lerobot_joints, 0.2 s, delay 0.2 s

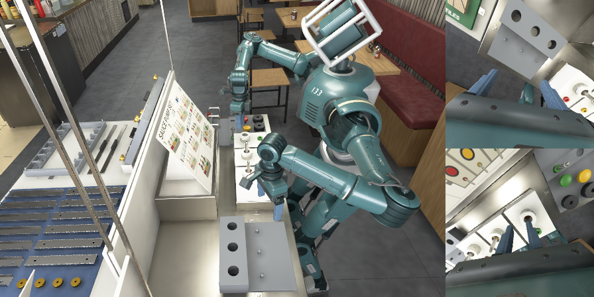R joints 109 27 -100 111 105 -83 102, 386 -63 227, -1 0 -100, -36 -93 0, 27. L joints 110 91 -94 121 -82 104 -129, 323 411 251, 0 0 -100, 35 -94 0, 90. Torso joints 424. Base. Camera 418 992 913, 4 -79 -61, -100 0 -6
{"right_j1.pos": 108.8, "right_j2.pos": 27.3, "right_j3.pos": -100.5, "right_j4.pos": 110.5, "right_j5.pos": 105.5, "right_j6.pos": -82.9, "right_j7.pos": 101.8, "right_grip.pos": 24, "left_j1.pos": 109.9, "left_j2.pos": 91.3, "left_j3.pos": -93.7, "left_j4.pos": 120.6, "left_j5.pos": -82.1, "left_j6.pos": 104.3, "left_j7.pos": -129.4, "left_grip.pos": 82, "t1.pos": 424.3, "forward.pos": 0.0, "left.pos": 0.0, "turn_left.pos": 0.0}

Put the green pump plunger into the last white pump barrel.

{"right_j1.pos": 106.4, "right_j2.pos": 42.9, "right_j3.pos": -105.5, "right_j4.pos": 115.3, "right_j5.pos": 99.1, "right_j6.pos": -81.4, "right_j7.pos": 89.5, "right_grip.pos": 24, "left_j1.pos": 109.9, "left_j2.pos": 91.3, "left_j3.pos": -93.7, "left_j4.pos": 120.7, "left_j5.pos": -82.2, "left_j6.pos": 104.3, "left_j7.pos": -129.4, "left_grip.pos": 82, "t1.pos": 424.2, "forward.pos": 0.0, "left.pos": 0.0, "turn_left.pos": 0.0}
